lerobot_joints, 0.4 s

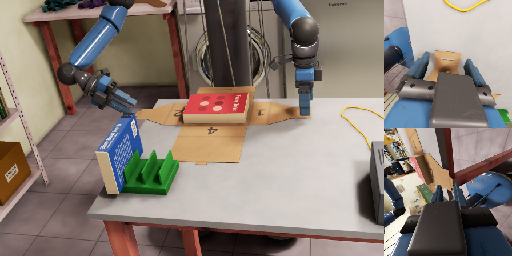R joints 32 18 45 46 -98 -40, 438 -251 28, 2 83 -56, 1 -56 -83, 28. L joints 13 4 85 -1 -87 71, 452 305 31, 2 2 -100, 100 -9 2, 88. Torso joints 816. Base. Camera 1681 292 700, -83 -23 -51, -19 97 -13
{"right_j1.pos": 32.0, "right_j2.pos": 18.3, "right_j3.pos": 45.3, "right_j4.pos": 46.1, "right_j5.pos": -97.6, "right_j6.pos": -40.2, "right_grip.pos": 30, "left_j1.pos": 13.2, "left_j2.pos": 3.7, "left_j3.pos": 84.6, "left_j4.pos": -0.6, "left_j5.pos": -86.8, "left_j6.pos": 71.5, "left_grip.pos": 94, "t1.pos": 816.4, "forward.pos": 0.0, "left.pos": 0.0, "turn_left.pos": 0.0}

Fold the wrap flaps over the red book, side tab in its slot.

{"right_j1.pos": 32.0, "right_j2.pos": 20.1, "right_j3.pos": 40.9, "right_j4.pos": 45.7, "right_j5.pos": -95.6, "right_j6.pos": -41.2, "right_grip.pos": 30, "left_j1.pos": 14.2, "left_j2.pos": 4.7, "left_j3.pos": 83.3, "left_j4.pos": -0.1, "left_j5.pos": -87.8, "left_j6.pos": 74.6, "left_grip.pos": 94, "t1.pos": 816.4, "forward.pos": 0.0, "left.pos": 0.2, "turn_left.pos": 0.0}
